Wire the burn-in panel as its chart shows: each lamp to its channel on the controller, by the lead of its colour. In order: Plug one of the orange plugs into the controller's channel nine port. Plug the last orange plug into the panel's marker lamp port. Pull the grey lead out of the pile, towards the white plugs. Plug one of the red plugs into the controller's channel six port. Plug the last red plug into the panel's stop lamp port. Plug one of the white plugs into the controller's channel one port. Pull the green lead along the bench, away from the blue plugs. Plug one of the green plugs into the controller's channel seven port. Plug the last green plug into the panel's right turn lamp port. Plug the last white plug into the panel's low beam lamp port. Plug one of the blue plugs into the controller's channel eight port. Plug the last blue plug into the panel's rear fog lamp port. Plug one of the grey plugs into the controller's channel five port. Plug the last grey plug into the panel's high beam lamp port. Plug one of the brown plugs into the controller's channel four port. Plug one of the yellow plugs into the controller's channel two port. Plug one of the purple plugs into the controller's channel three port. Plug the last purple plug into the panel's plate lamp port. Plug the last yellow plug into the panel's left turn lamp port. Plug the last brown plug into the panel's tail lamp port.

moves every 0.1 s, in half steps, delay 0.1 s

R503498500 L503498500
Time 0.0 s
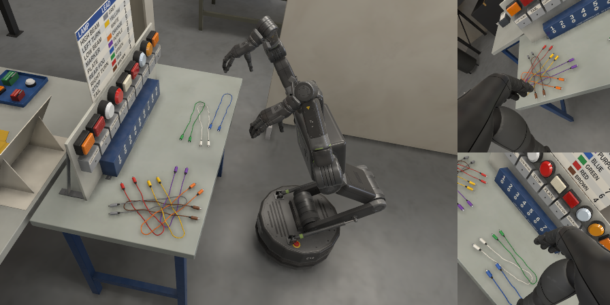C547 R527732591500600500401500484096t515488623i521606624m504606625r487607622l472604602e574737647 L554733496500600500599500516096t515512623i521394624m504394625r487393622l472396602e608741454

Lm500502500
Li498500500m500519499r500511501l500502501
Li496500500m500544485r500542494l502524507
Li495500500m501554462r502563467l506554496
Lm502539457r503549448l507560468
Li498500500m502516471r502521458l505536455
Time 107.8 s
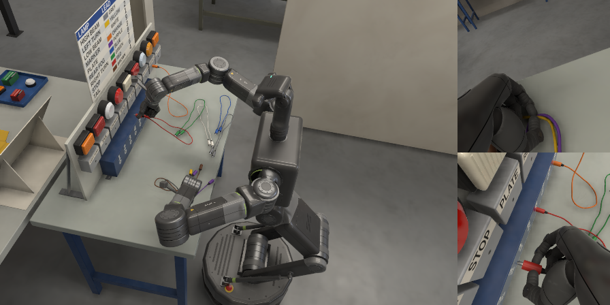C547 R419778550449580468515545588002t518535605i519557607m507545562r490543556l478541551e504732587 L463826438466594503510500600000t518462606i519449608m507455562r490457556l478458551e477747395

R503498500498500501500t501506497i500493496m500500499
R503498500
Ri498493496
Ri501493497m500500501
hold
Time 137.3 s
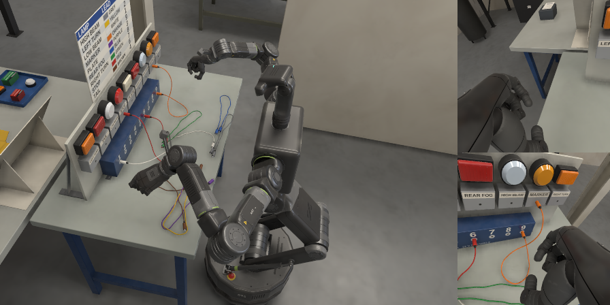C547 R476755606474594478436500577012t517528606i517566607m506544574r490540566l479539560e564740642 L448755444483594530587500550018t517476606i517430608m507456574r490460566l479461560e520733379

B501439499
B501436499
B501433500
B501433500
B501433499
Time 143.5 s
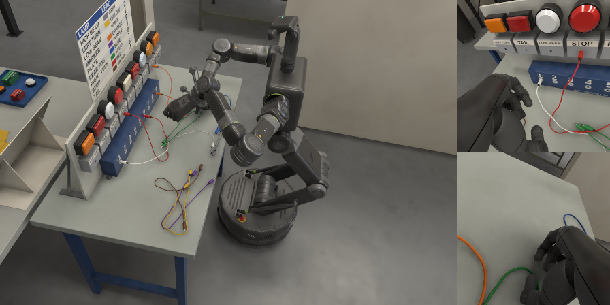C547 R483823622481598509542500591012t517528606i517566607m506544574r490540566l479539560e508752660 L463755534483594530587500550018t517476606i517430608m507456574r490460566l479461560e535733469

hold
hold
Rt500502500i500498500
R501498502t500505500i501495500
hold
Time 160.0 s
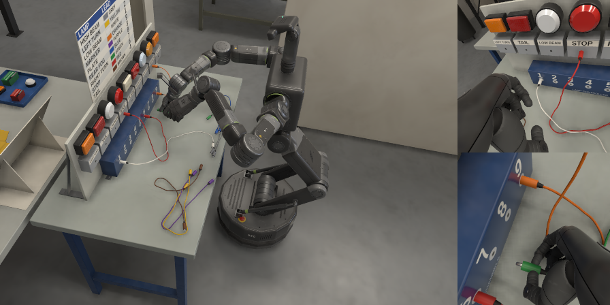C547 R432815605450575457516557581002t517534606i519557608m506546562r490543555l478542550e508754659 L463755534483594530587500550018t517476606i517430608m507456574r490460566l479461560e535733469

R462500510498500491500t502513494i502487493r500500501l500500501
R472496507499500498500t502512494i502488493
R485498504
R491498505t501511495i500490494
R493498503t502511495
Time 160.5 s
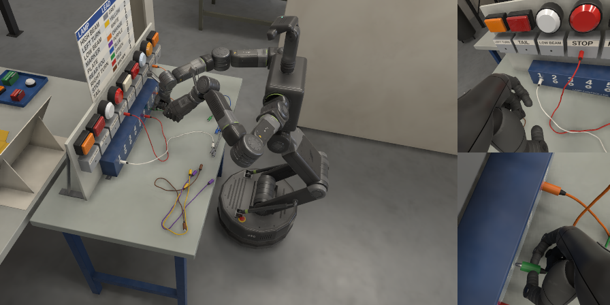C547 R424815607454577455519557580002t517534607i520557608m506546562r490543556l478542551e508757649 L463755534483594530587500550018t517476606i517430608m507456574r490460566l479461560e535733469

hold
Rt503512494i503488493
Rt503514493i503487492
Rt503516492i503485491
Rt503517490i504483489
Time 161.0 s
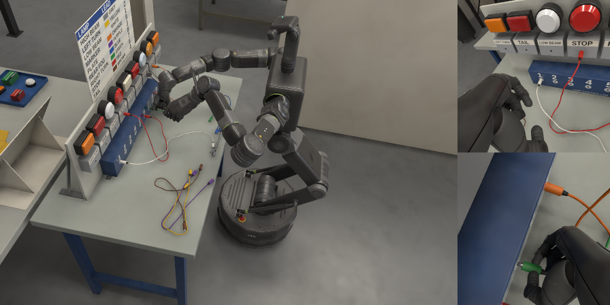C547 R424815607454577455518558580002t516535606i518557608m506546562r490543556l478542551e508757648 L463755534483594530587500550018t517476606i517430608m507456574r490460566l479461560e535733469

Rt504519489i504482488
Rt504521487i504480486
hold
hold
hold
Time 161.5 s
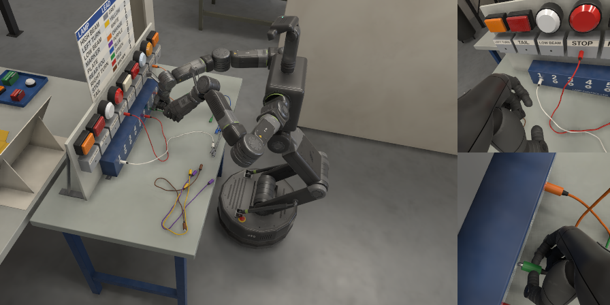C547 R424815607454577455518558580001t516535606i519557608m506546562r490543556l478542551e508757648 L463755534483594530587500550018t517476606i517430608m507456574r490460566l479461560e535733469

R500496503
Rt505524484i505478483
R497494503i505477483
R494492505i505477482
R491492505
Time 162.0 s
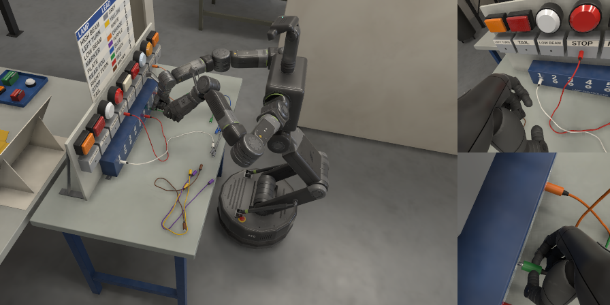C547 R423815607454577455519558580001t516535606i518557608m506546562r490543556l478542551e508757647 L463755534483594530587500550018t517476606i517430608m507456574r490460566l479461560e535733469

R488494504501498502500
R485494504501496504500
R484494505501496504500
R481494508501496504500
R484494505501496504500
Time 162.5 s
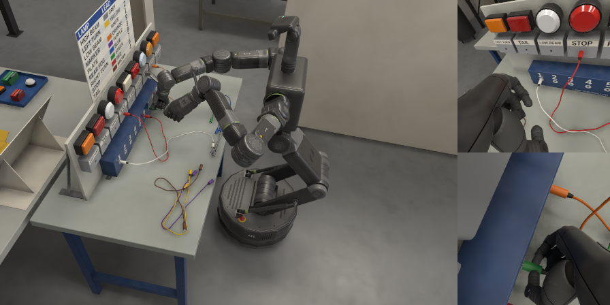C547 R421815607454577455516557580001t516536606i518557608m506546562r490543556l478542551e508757645 L464755534483594530587500550018t517476606i517430608m507456574r490460566l479461560e535733469

hold
hold
hold
R491494505t503514492i503485491
R494494505t500501500i500498500
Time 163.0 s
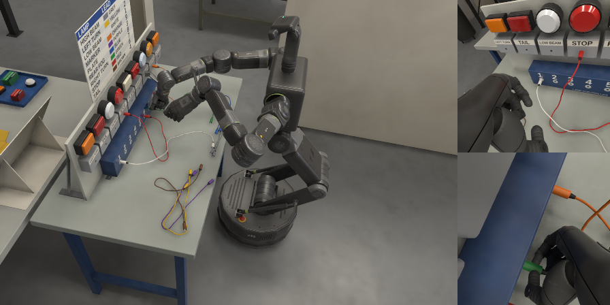C547 R421815607454576454515557581001t516536606i518557608m506546562r490543556l478542551e508757644 L464755534482594530587500550018t517476606i517430608m507456574r490460566l479461560e535733469

Rt500499500i500501500
R495496504t500498500
R501498502t501498500i500501499
R506494501t501497500i500501500
R517484499t501492501i499507499m500499504r500499502l500499501
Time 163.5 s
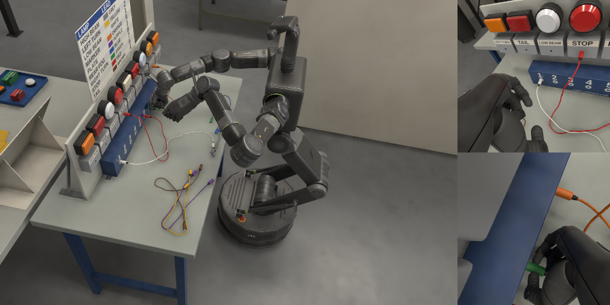C547 R420815607454576454514557581005t516533606i518560608m506546562r490543556l478542551e508757646 L463756534483594530587500550018t517476606i517430608m507456574r490460566l479461560e535733469

R533472497t501494501i499508499m500498507r500498506l501498504
R559466494t501498500m500498507r500499504l501497504
R582464491i500501500m500500506r500497504l500499504
R602468487i500498500m500500505r500498504l500500503
R611470485l500500503
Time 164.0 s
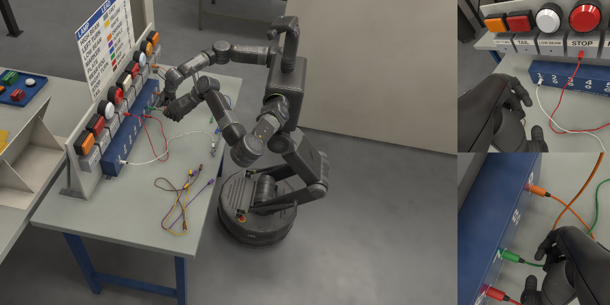C547 R433808605453576454514557581013t517528606i517567608m506544571r490540562l478540556e508753658 L463755534483594530587500550018t517476606i517430608m507456574r490460566l479461560e535733469

R613476484499498498500
R607478486502492499500r500501501
R598484491507474499500r500501501l501500501
R584488496516454500500r500501501
R574490502521442504500
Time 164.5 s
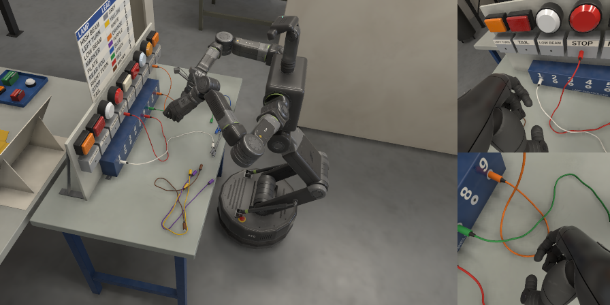C547 R460803601458577452504555584011t517528606i517566608m506543574r490540565l479539559e510748672 L463755534483594530587500550018t517476606i517430608m507456574r490460566l479461560e535733469

R569492506521440507500
R564496510520440509500
R562500514520440509500
R559502519520440512500
R557504523517440515500
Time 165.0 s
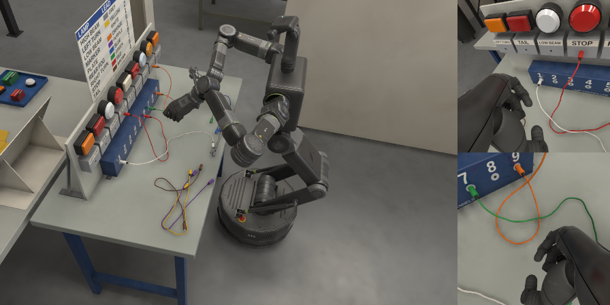C547 R478802603479584450455537582011t517528606i517566608m506543574r490540566l479540559e513742680 L463755534483594530587500550018t517476606i517430608m507456574r490460566l479461560e535733469

R557508526517440517500
R554514529515442519500
R553520527512444521500
R553526527510442522500
R553534527510442522500
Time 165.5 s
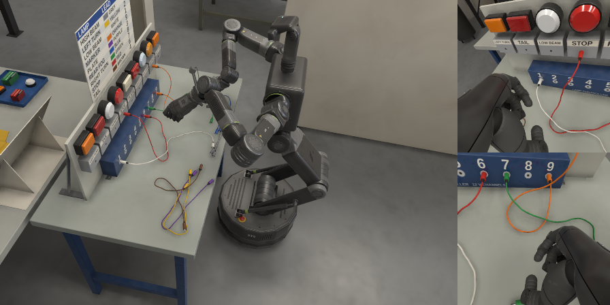C547 R492806609489588454415516551011t517528606i517566608m506543574r490540566l479540559e520741693 L463755534483594530587500550018t517476606i517430608m507456574r490460566l479461560e535733469

R551540528508444522500
R544538523504460517500
R535532518500476510500
R519518508501490504500
hold
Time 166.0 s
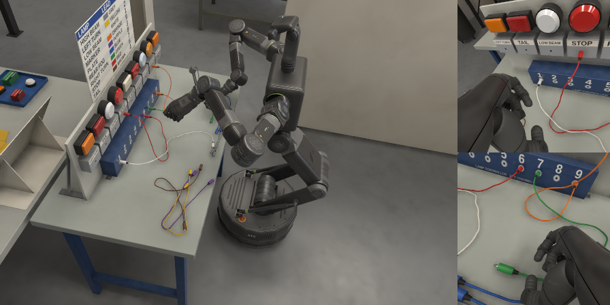C547 R503815615493589456402500517011t517528606i517566608m506543574r490540566l479540559e528747706 L463755534483594530587500550018t517476606i517430608m507456574r490460566l479461560e535733469

R500498500500500500500
R501498502
hold
R498504494
R494510477
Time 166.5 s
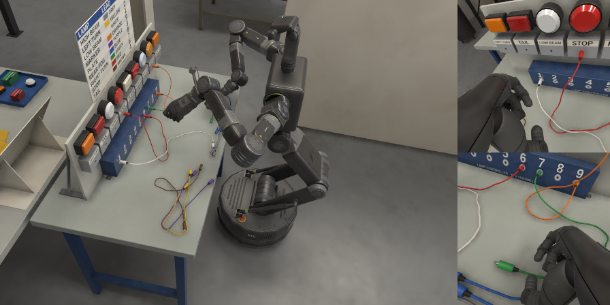C547 R503816614493589456401500517011t517528606i517566608m506543574r490540566l479540559e529748706 L463755534483594530587500550018t517476606i517430608m507456574r490460566l479461560e535733469

R490522459498498501500
R488534450e462530449
R490540459
R494538477
R499526496
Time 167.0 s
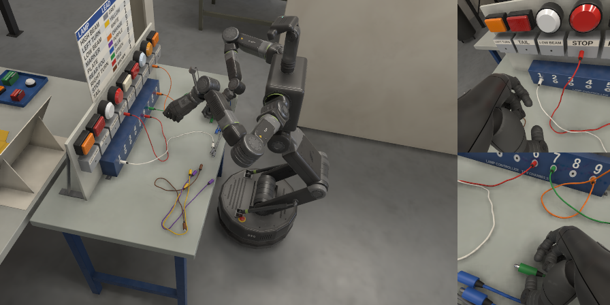C547 R500823604493589455401500516011t517528606i517566608m506543574r490540566l479540559e521754697 L463756534483594530587500550018t517476606i517430608m507456574r490460566l479461560e535733469

hold
R503502503500498500500
hold
hold
Rt500502500i500498500
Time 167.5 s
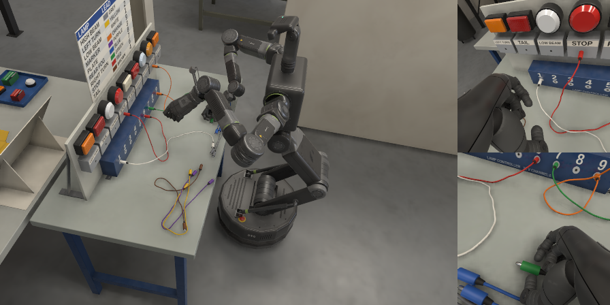C547 R500826604493589455401500515011t518528606i517566607m506543574r490540566l479540559e521757696 L463755534483594530587500550018t517476606i517430608m507456574r490460566l479461560e535733469

Rt500505500i501495500
hold
Ri501495500
Ri500496500
Rt499502500i500496500
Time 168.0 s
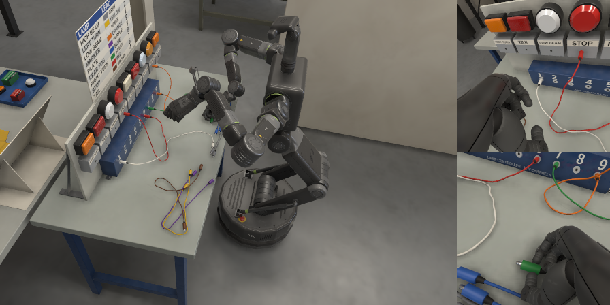C547 R500826604493589455401500515005t518532606i519560607m506543574r490540566l479540559e521757696 L463755534483594530587500550018t517476606i517430608m507456574r490460566l479461560e535733469

Ri500498500
Rt500506497i501493497m500500499r500500499
Rt501515493i503486492m500500497r500500497l500500498
Rt502520489i504481488m500500497
Rt502520489m500500497r500500497l501500497
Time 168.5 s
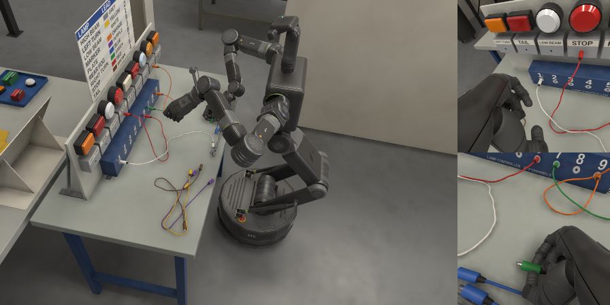C547 R500826604493589455401500515001t518534605i519557607m506543572r490540564l479540558e521757696 L463755534483594530587500550018t517476606i517430608m507456574r490460566l479461560e535733469

Rm500500497r500500497
Ri504482488m500500497l501501498
Rt502520488m500500497r500500497l500500498
hold
Ri504481488m500500497r500501497l500500498
R500492503
